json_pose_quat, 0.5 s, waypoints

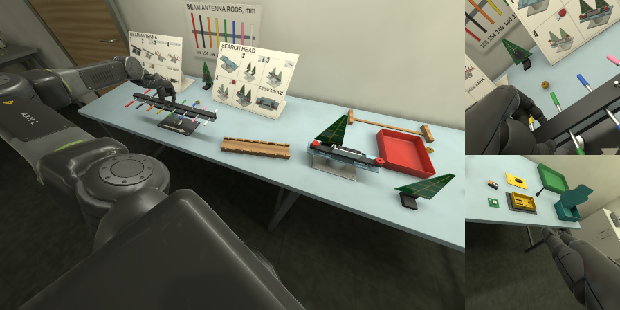R 296 -479 323, -8 -7 -99, 92 -39 -5, 30, tips 56 104 75, 27 143 97, 4 153 102, -18 144 97, -40 123 85. L 302 711 133, 2 1 -100, -93 -36 -2, 13, tips 15 -28 124, 16 -66 126, 7 -45 63, -10 -43 55, -22 -42 51. Base. Head 45 50. Camera 60 55 542, 43 45 -79, 70 -71 -2
{"right": {"position": [0.296, -0.479, 0.323], "rotation": [0.006, 0.833, 0.551, -0.052], "gripper": 0.030, "thumb": [0.056, 0.104, 0.075], "index": [0.027, 0.143, 0.097], "middle": [0.004, 0.153, 0.102], "ring": [-0.018, 0.144, 0.097], "little": [-0.040, 0.123, 0.085]}, "left": {"position": [0.302, 0.711, 0.133], "rotation": [0.007, -0.826, 0.564, -0.005], "gripper": 0.013, "thumb": [0.015, -0.028, 0.124], "index": [0.016, -0.066, 0.126], "middle": [0.007, -0.045, 0.063], "ring": [-0.010, -0.043, 0.055], "little": [-0.022, -0.042, 0.051]}, "base": [0.000, 0.000, 0.000], "head": [0.780, 0.880]}

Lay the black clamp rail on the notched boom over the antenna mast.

{"right": {"rotation": [0.005, 0.833, 0.551, -0.052], "gripper": 0.029, "thumb": [0.056, 0.104, 0.074]}, "left": {"position": [0.304, 0.701, 0.175], "rotation": [0.007, -0.833, 0.553, -0.006], "gripper": 0.021, "thumb": [0.015, -0.022, 0.124], "index": [0.016, -0.072, 0.126], "middle": [0.007, -0.043, 0.069], "ring": [-0.010, -0.041, 0.059], "little": [-0.021, -0.039, 0.054]}}
